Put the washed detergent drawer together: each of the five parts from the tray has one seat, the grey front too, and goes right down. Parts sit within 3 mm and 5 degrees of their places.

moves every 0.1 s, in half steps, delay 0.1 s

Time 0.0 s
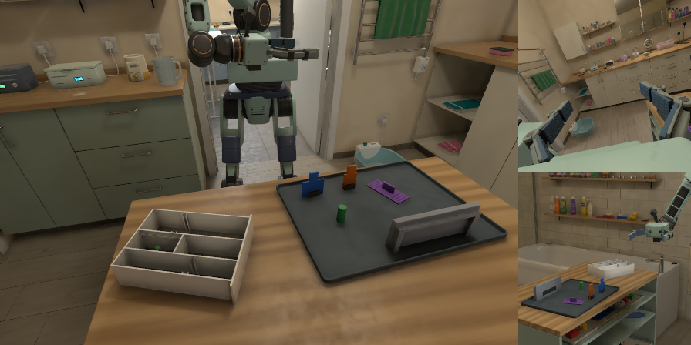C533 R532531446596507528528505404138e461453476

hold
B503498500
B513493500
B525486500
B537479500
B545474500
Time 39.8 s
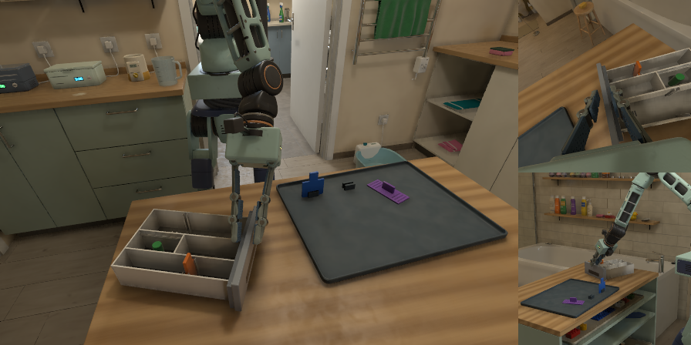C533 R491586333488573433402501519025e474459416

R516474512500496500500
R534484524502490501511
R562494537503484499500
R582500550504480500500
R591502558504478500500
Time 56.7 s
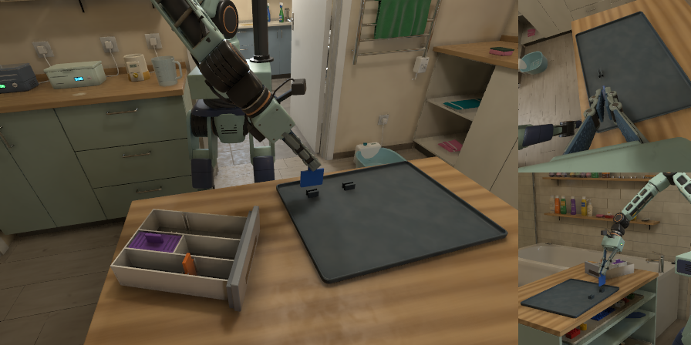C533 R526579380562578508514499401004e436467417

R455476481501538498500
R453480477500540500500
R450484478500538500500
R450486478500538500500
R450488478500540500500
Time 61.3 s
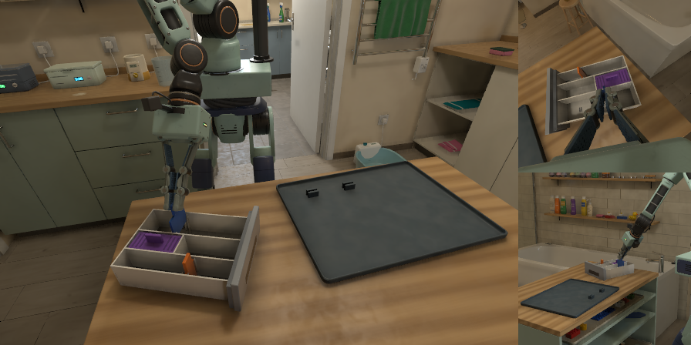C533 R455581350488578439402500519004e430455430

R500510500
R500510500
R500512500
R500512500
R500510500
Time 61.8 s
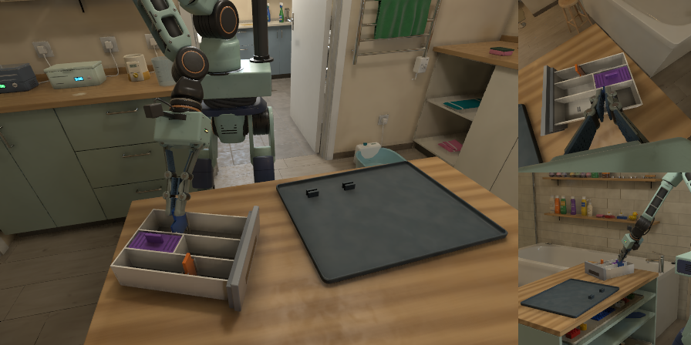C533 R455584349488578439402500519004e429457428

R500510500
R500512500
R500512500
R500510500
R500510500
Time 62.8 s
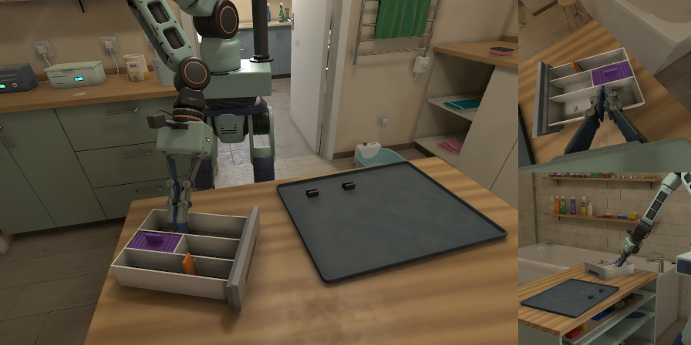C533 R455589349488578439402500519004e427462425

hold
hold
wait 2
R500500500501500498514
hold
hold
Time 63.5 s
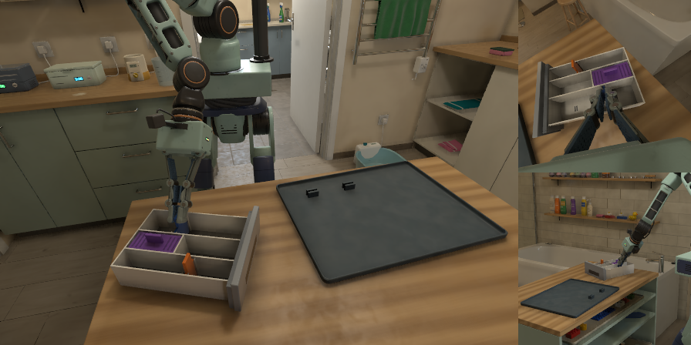C533 R455589350488578439402500519007e427462426

hold
hold
hold
R500496500
R500488500
R500476500
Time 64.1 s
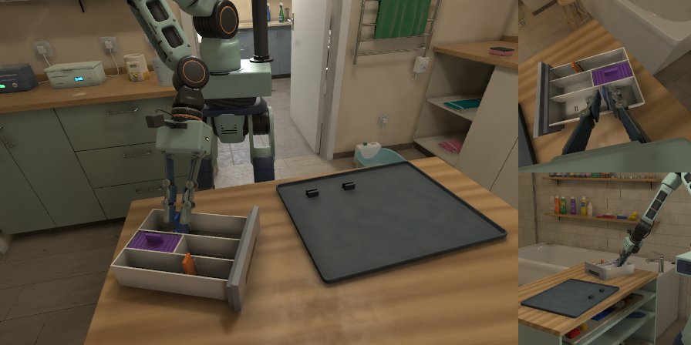C533 R455588349488578439402500519020e427461426

R500464500
R500454507
R503446521
R506440535500500500540
R507436545500500500540
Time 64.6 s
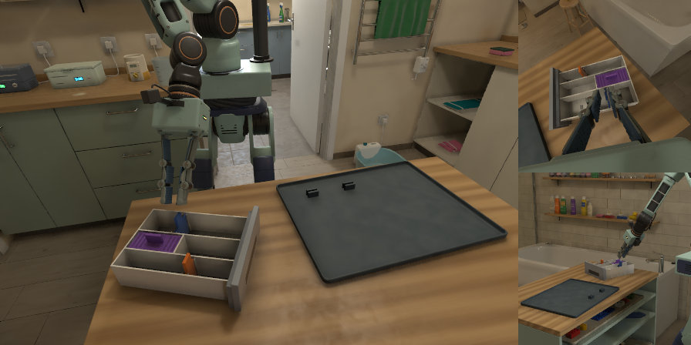C533 R456578352488578439402500519020e431452433

R507442549500500500540
R507452545500500500540
R505466534500500500540
R503480521502500501540
R501490510502500501540
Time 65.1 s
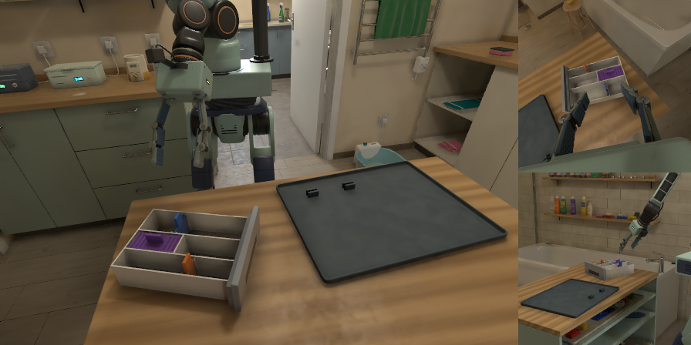C533 R457564364488578439402500519081e440437449

R502496504500500500540
R500500500500500500536
hold
hold
hold
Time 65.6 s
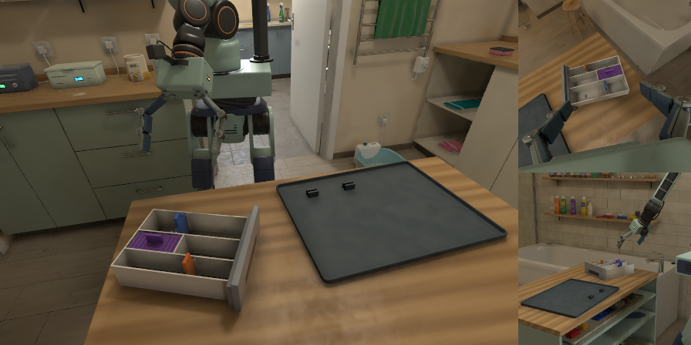C533 R458563364488578439402500519138e442436451

hold
hold
hold
hold
hold
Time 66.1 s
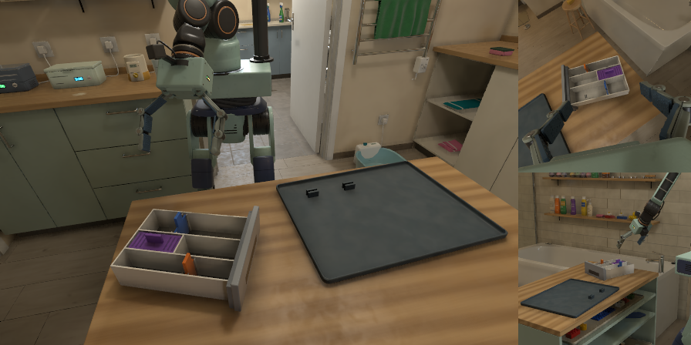C533 R458563364488578439402500519138e442436451

hold
hold
hold
hold
hold
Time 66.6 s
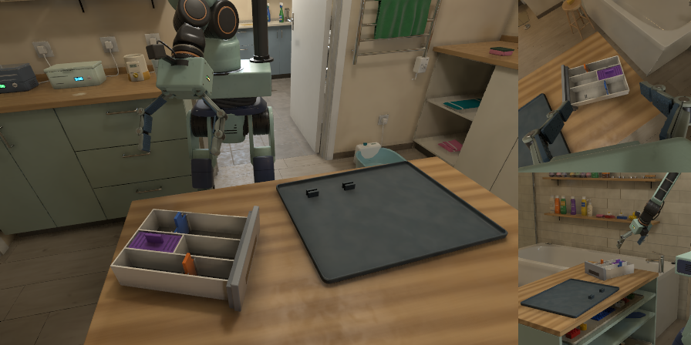C533 R458563364488578439402500519138e442436451

done
